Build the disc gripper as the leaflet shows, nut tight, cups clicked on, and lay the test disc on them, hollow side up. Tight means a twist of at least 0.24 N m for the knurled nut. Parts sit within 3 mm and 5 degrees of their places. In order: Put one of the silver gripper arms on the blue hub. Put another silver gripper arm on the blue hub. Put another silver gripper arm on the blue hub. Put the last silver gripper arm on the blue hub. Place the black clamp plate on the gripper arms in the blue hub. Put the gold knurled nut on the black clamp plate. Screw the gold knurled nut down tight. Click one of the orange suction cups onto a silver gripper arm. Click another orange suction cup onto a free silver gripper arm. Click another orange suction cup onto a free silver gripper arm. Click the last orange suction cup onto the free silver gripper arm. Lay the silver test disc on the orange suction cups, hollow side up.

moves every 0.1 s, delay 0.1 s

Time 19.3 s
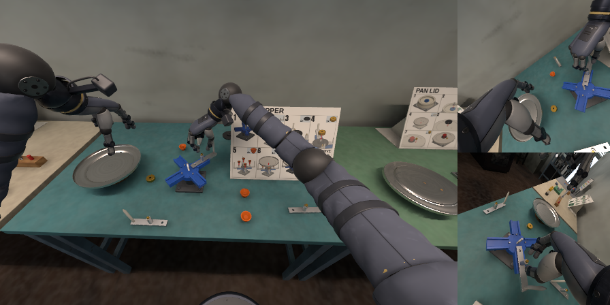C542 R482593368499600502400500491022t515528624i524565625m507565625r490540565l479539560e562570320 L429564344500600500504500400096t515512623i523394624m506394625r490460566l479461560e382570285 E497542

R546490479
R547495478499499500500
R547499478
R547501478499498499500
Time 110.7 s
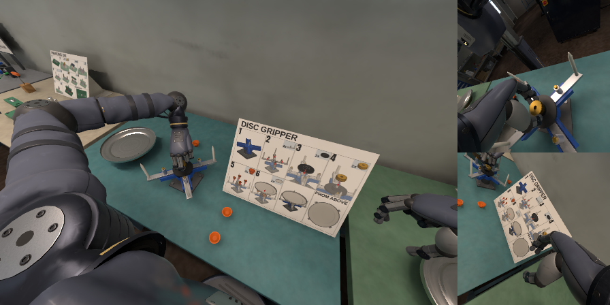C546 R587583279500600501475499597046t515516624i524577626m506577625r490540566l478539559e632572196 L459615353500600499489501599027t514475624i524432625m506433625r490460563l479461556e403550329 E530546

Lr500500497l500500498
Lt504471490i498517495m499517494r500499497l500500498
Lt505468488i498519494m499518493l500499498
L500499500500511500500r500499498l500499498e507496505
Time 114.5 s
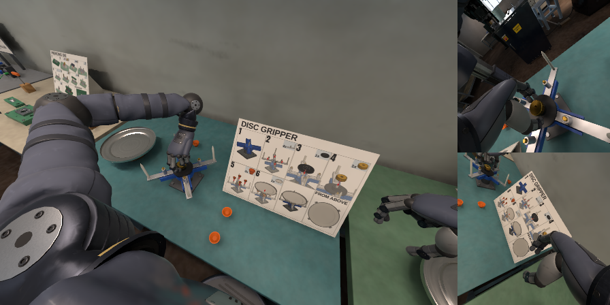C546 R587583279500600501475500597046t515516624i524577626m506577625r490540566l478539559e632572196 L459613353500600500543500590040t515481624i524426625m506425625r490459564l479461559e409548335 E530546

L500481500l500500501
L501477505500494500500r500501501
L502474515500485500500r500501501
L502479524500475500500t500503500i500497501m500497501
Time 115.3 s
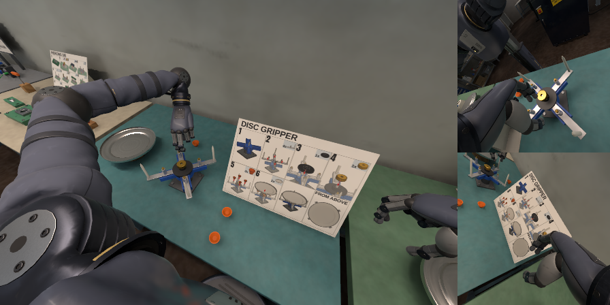C546 R587583279500600501475499597046t515516624i524577626m506577625r490540566l478539559e632572196 L460601369500600499482501598045t515483625i524423625m506423626r490460566l479461560e411546336 E530546

L501504527501463500500
L501505525501464500500
L500506524501464500500
L500508524501463500500
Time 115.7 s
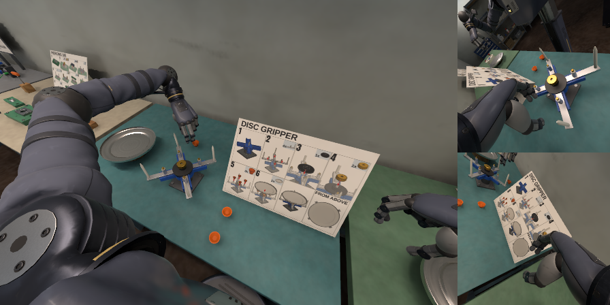C546 R587582279500600501475499597046t515516624i524577626m506577625r490540566l478539559e632572196 L461602380500600499438501578045t515483625i524423625m506423626r490460566l479461560e411546335 E530546

L500508524500463500500
L500510523500464500500e491501493
L501511523501464500500
L501512523501463500500
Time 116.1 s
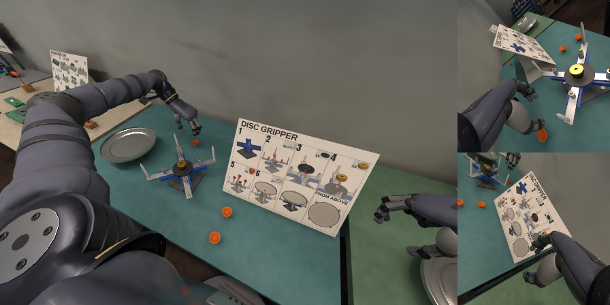C546 R587582279500600501475499597046t515516624i524577626m506577625r490540566l478539559e632572196 L461606390500600499406501533045t515483625i524423625m506423626r490460566l479461560e408548333 E530546

L500514523501463500500
L500517523501463500500
L500520523501464501500
L500523521501466501500e498500497
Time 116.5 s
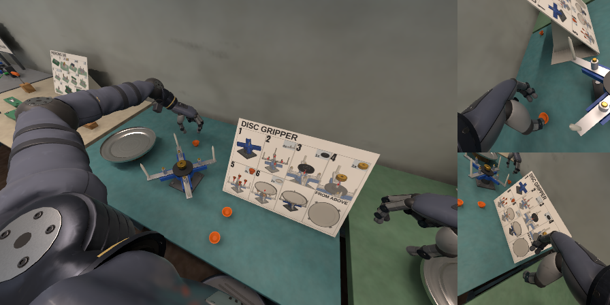C546 R587582279500600501475499597046t515516624i524577626m506577625r490540566l478539559e632572196 L462613401500600499403500478045t515483625i524423625m506423626r490460566l479461560e404549330 E530546

L501524517501470500500e500500500
L500523512501478500500e502500501
L500520506501485500500
L501514502501491500500
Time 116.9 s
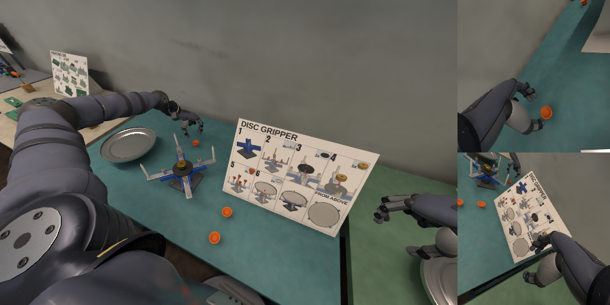C546 R587583279500600501475499597046t515516624i524577626m506577625r490540566l478539559e632572196 L461623408500600499419500441045t515483625i524423625m506423626r490460566l479461560e404550331 E530546

L500508500
L500503500
hold
hold
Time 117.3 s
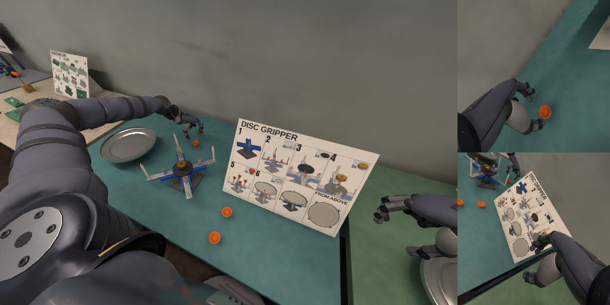C546 R587583279500600501475499597046t515516624i524577626m506577625r490540566l478539559e632572196 L462626408500600499422500437045t515483625i524423625m506423626r490460566l479461560e404550331 E530546

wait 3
L500505499
L500512499
L500520499
L500525500
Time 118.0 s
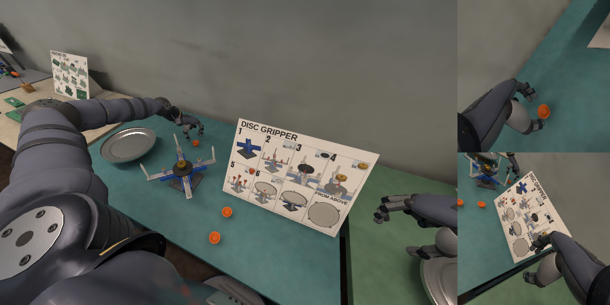C546 R587583279500600501475499597046t515516624i524577626m506577625r490540566l478539559e632572196 L462628408500600499422500437045t515483625i524423625m506423626r490460566l479461560e405551331 E530546

L500522500
L500515500
L499508500
L500504499
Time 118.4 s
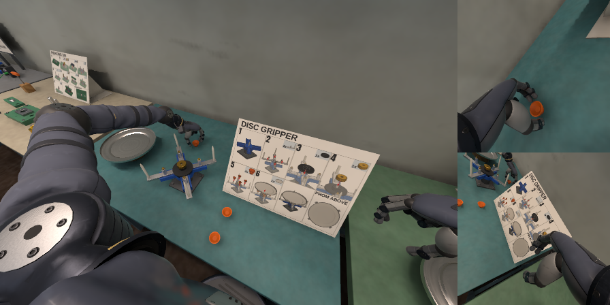C546 R587583279500600501475500597046t515516624i524577626m506577625r490540566l478539559e632572196 L461637408500600499422500437045t515483625i524423625m506423626r490460566l479461560e407554333 E530546

hold
hold
hold
Lt500494500i500505500m500506500
hold
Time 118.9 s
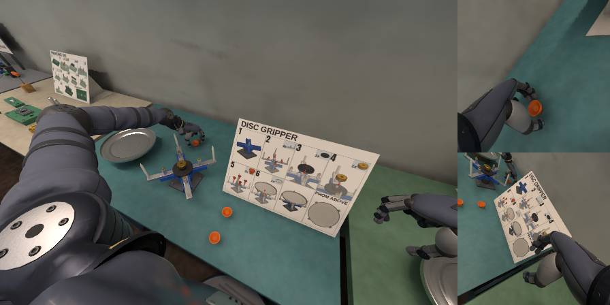C546 R587583279500600501475499597046t515516624i524577626m506577625r490540566l478539559e632572196 L461639408500600500422500437045t515483625i524423625m506423626r490460566l479461560e407555333 E530546

Lt500494499i500505500m500506499
Lt500495500i500504501m500506500
Li500504500m500505500
Lt500497500i500505500m500505500
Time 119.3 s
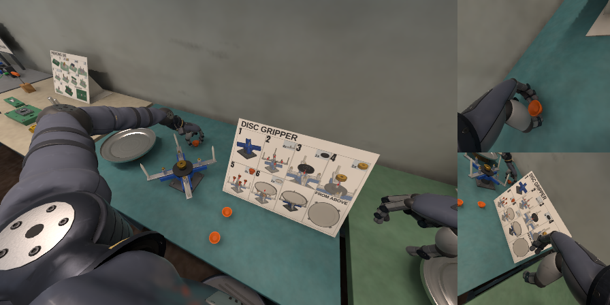C546 R587583279500600501475499597046t515516624i524577626m506577625r490540566l478539559e632572196 L461638408500600500422500437029t515475625i524430626m506432626r490460566l479461560e407555333 E530546

Lt500496500i500506500m500506500
Lt500500499i500505500m500501500
Li500506500
Lt500494499i500502499m500503498
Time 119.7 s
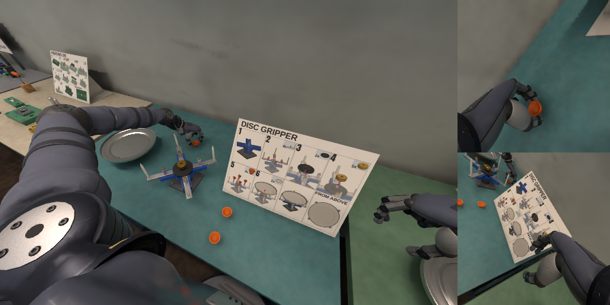C546 R587583279500600501475499597046t515516624i524577626m506577625r490540566l478539559e632572196 L461638408500600500422500437026t515476624i524435626m506434626r490460566l479461560e407555333 E530546

Lt501489498i499502499m500506498r500500498l500500498
Li499502499r500500497l501500497
L500499500t500493499i499504499r500500497
L500497500r500500497l501499497
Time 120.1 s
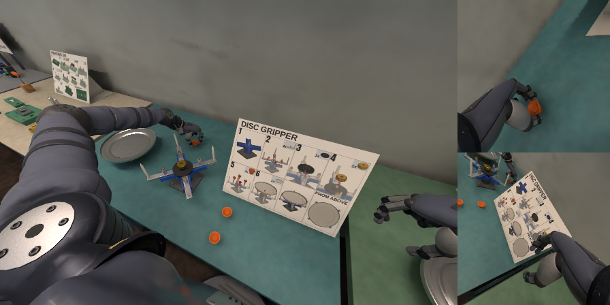C546 R587583279500600501475499597046t515516624i524577626m506577625r490540566l478539559e632572196 L461638408500600500422500437022t516473624i523436625m506435626r490460563l479461557e407555333 E530546

L500494500t500493499r500500497
L500489500t500492498r500500497l500500498
L500484500t500491498r500500497l500500498
L499481500l500500498
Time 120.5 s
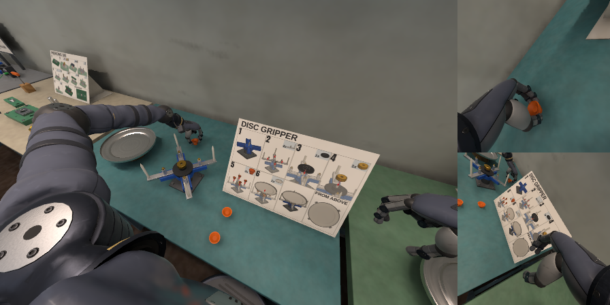C546 R587583279500600501475500597046t515516624i524577626m506577625r490540566l478539559e632572196 L462634408500600500422500437022t515473624i523437625m506435626r490460559l479460554e406553332 E530546

L500484500m500506498r500499497l500499498
L500491500l500499498
L500496500
Lt500491498r499499499l500499499
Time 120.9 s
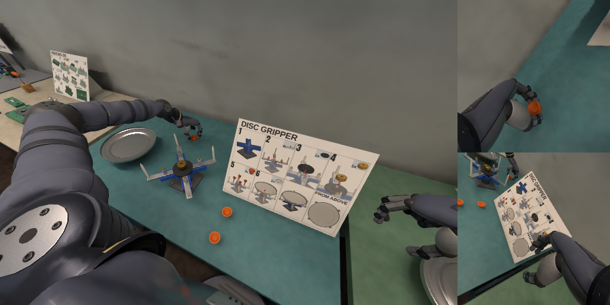C546 R587583279500600501475499597046t515516624i524577626m506577625r490540566l478539559e632572196 L461629408500600500422500437022t515473624i523437625m506435626r490459557l478459552e405552331 E530546

Lt500490498
hold
Li500504499r500498499
L500497499e499496500
L501491498t499490497m500507497e497494498
Re501499499 L502483493e493493494
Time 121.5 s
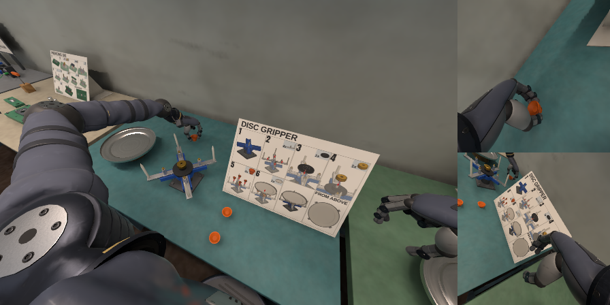C546 R587583279500600501475500597046t515516624i524577626m506577625r490540566l478539559e632572196 L461629408500600499422500437022t515473624i524437625m506435626r490457556l478458551e404551331 E530546

L503476485501501501500
L503470476501502501500
L503468469500504500500
L502468463500505500500
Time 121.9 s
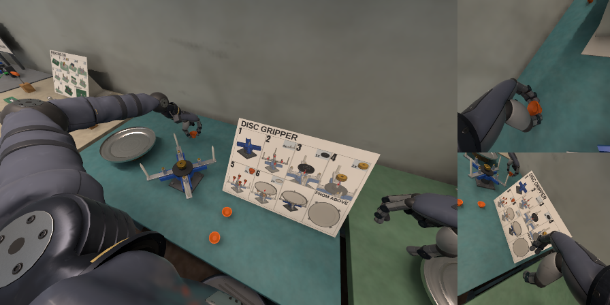C546 R587582279500600500475500597046t515516624i524577626m506577625r490540566l478539559e632571196 L462619401500600501421500438022t515473624i524437625m506435625r490457556l478458551e399548326 E530546

L499470460501506500500
L494474458501506500500
L488478457500506500500
L484486460500505500500
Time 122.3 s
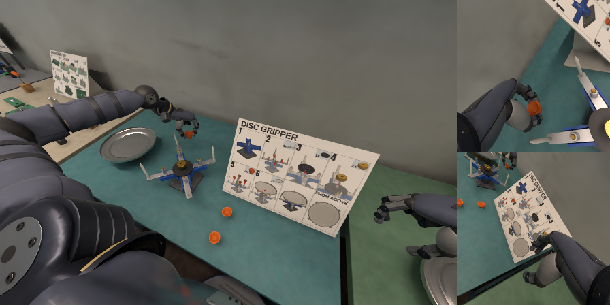C546 R587582279500600500475500597046t515516624i524577626m506577625r490540566l478539559e632571196 L462606385500600503417501445022t515473624i524437625m506435625r490457556l478458551e388552313 E530546

L483497465499504500500t501489498
L485506475499503500500
L490511486
L495510494e497507491
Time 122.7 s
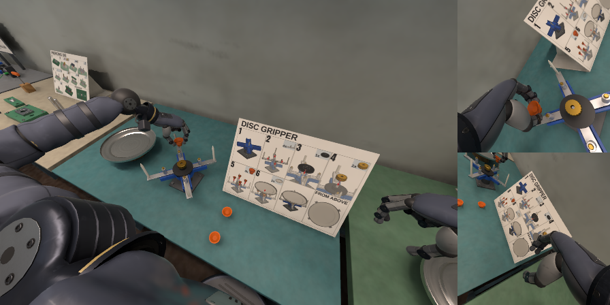C546 R587582279500600501475499597046t515516624i524577626m506577625r490540566l478539559e632571196 L454604369500600503413502450021t515473624i524437625m506435625r490457556l478458551e380558298 E530546

L499506498
L500503499
L500501499500501500500
hold
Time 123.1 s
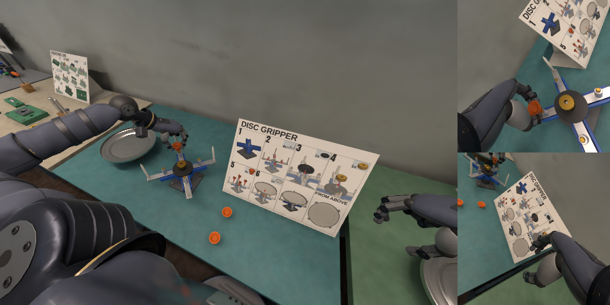C546 R587583279500600501475499597046t515516624i524577626m506577625r490540566l478539559e632571196 L454607368500600503413501450021t515473624i524437625m506435625r490457556l478458551e380559297 E530546

hold
hold
hold
L500504500502500499500
L500507499504500498500
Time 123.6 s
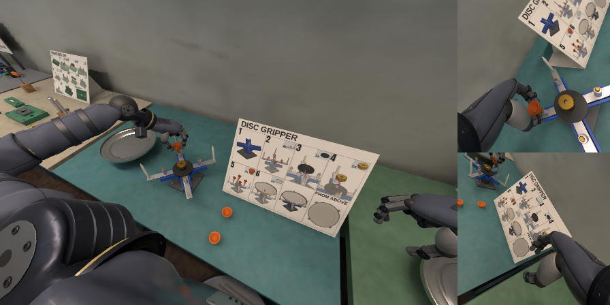C546 R587583279500600501475499597046t515516624i524577626m506577625r490540566l478539559e632571196 L454607368501600504413503451021t515473624i524437625m506435625r490457556l478458551e380560296 E530546

L500507499503500498500
L500506500
L500505500
L500505500
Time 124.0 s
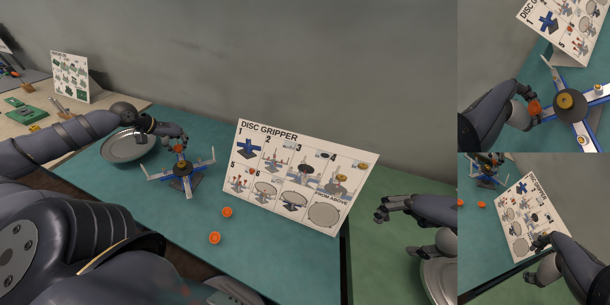C546 R587583279500600501475499597046t515516624i524577626m506577625r490540566l478539559e632571196 L454610368503600507413506451021t515473624i524437625m506435625r490457556l478458551e379560295 E530546

L500505500
L500504500
L499504500
hold
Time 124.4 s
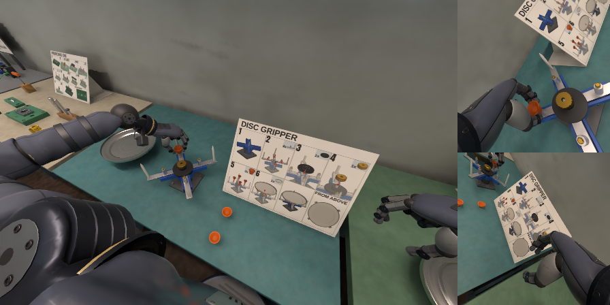C546 R587583279500600501475499597046t515516624i524577626m506577625r490540566l478539559e632571196 L454611368503600507413506451021t515473624i524437625m506435625r490457556l478458551e379560295 E530546

L500501500
L500499500
L500498500
L500498500
L500498500
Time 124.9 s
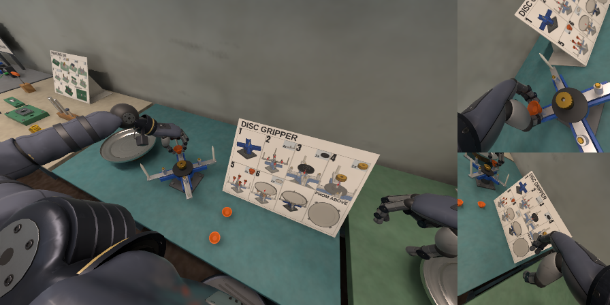C546 R587583279500600501475499597046t515516624i524577626m506577625r490540566l478539559e632571196 L454611368503600507413506451021t515473624i524437625m506435625r490457556l478458551e379560295 E530546

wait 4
L500499500
L500500500t500491498i500502500m500505499
Lt500497500i500501500m500502500
Lt500501500i500499500m500499500
Lt500502500i500498500m500498500
Lt500503500i500497500m500497500
Lt500504500i500495500m500496500
Lt500508500i500489500m500491500r500502504l501502502
Ll500501503
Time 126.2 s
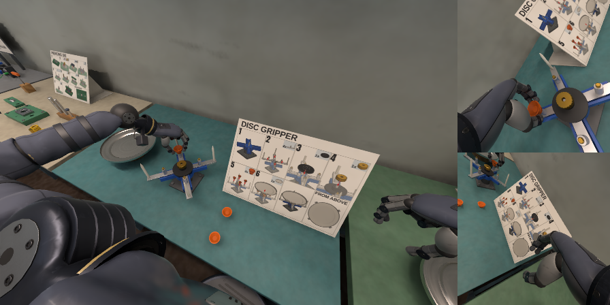C546 R587583279500600501475499597046t515516624i524577626m506577625r490540566l478539559e632571196 L454611368503600507413506451029t515477625i524433626m506431626r490457556l478458551e379560295 E530546

Lt500504500r500502507l500502505
Lr500500504l500500504
Lr500500502l500500502
Lr500500502l500500502
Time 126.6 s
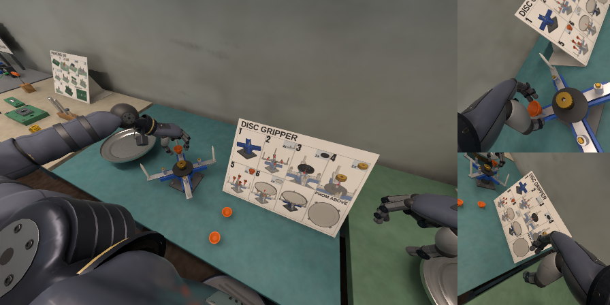C546 R587583279500600501475499597046t515516624i524577626m506577625r490540566l478539559e632571196 L454611368503600507413506451044t515483625i524424626m506424626r490459563l478460557e379560295 E530546

hold
L500496500r500500502
L500491500r500500502l501500501
L500485499
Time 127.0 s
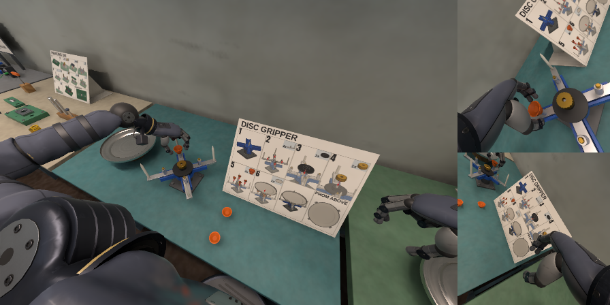C546 R587583279500600501475499597046t515516624i524577626m506577625r490540566l478539559e632571196 L453609368502600507413505451044t515483625i524424626m506424626r490459565l478460558e379560295 E530546

L500478499r500501501l501500501
L500474500l500501501
L500473500
L500472500
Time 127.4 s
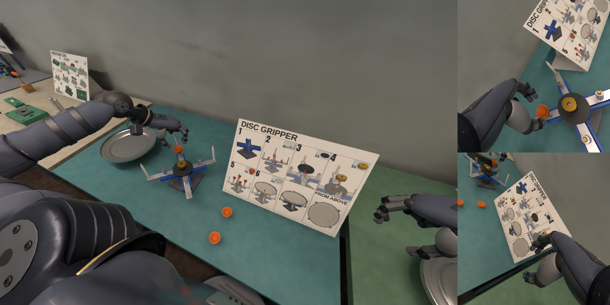C546 R587583279500600501475499597046t515516624i524577626m506577625r490540566l478539559e632571196 L453600368503600507413506451044t515483625i524424626m506424626r490460566l479461559e379560295 E530546

L500474500e502501505
L500484500
hold
hold
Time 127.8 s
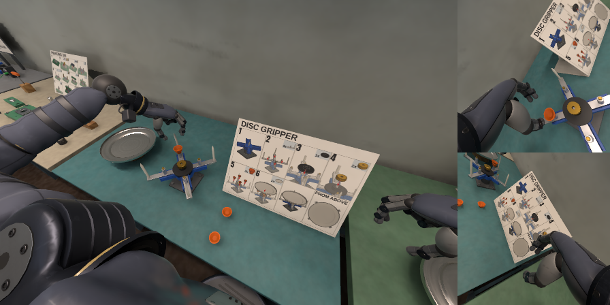C546 R587583279500600501475499597046t515516624i524577626m506577625r490540566l478539559e632571196 L453591368502600507413506451044t515483625i524424626m506424626r490460566l478461560e380560296 E530546

hold
B500500504
B500500513
B500500527
L499500500 B500500540
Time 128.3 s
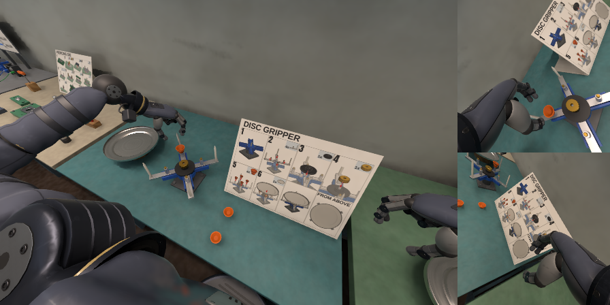C546 R587583279500600501475499597046t515516624i524577626m506577625r490540566l478539559e632571196 L453591368502600507413505451044t515483625i524424626m506424626r490460566l478461560e379560296 E530546

R498500501 L498500500 B500500552
L498500500 B500500561
B500500568
L499499499500499500500 B500500572
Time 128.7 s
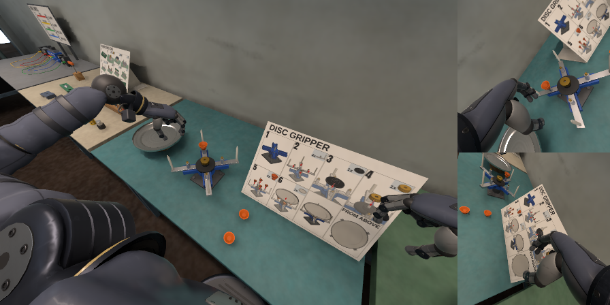C546 R587583279500600501475499597046t515516624i524577626m506577625r490540566l478539559e631571192 L453591368502600507413505451044t515483625i524424626m506424626r490460566l478461560e382560299 E530546

B500500573
B500500572
L500500500 B500500568
B500500562
